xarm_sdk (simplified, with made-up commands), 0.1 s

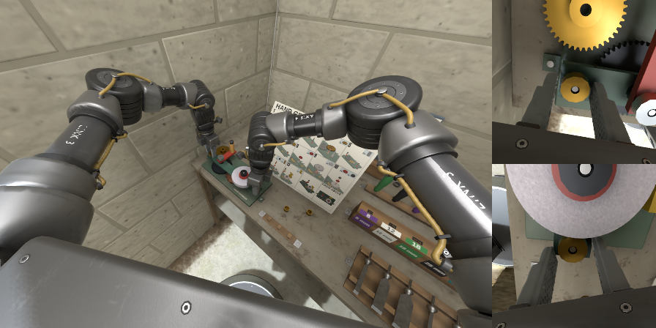R 483 46 67, 0 0 -100, 98 -21 0, 38. L 629 294 67, 0 0 -100, -56 -83 0, 35. Base. Camera 126 17 622, 64 14 -76, 21 -98 0
right.set_servo_cartesian([482.7, 46.1, 67.3, -179.7, 0.1, 78.1])
right.set_gripper_position(291)
left.set_servo_cartesian([629.0, 293.6, 67.3, -179.8, -0.1, -34.4])
left.set_gripper_position(270)
base.move(0.0, 0.0, 0.0)

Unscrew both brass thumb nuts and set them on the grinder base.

right.set_servo_cartesian([481.4, 47.9, 67.2, -180.1, -0.1, 50.1])
right.set_gripper_position(329)
left.set_servo_cartesian([628.4, 292.5, 67.1, -179.8, -0.1, -62.4])
left.set_gripper_position(326)
